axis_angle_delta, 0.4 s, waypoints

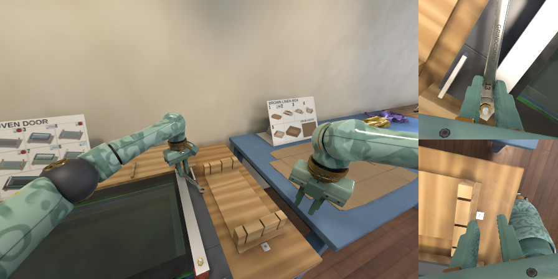R 438 -263 187, 0 0 -100, -72 -69 0, 24. L 627 107 130, -6 -7 -100, -64 77 -1, 16. Base. Head 0 30. Camera 196 0 536, 87 0 -50, 0 -100 0

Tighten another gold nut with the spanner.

right position: 0.0 0.0 0.0
left position: -0.2 0.5 0.0; rotation: 0.02 0.01 -1.00 8.9; gripper: 0.0
base: 0.0 0.0 0.0
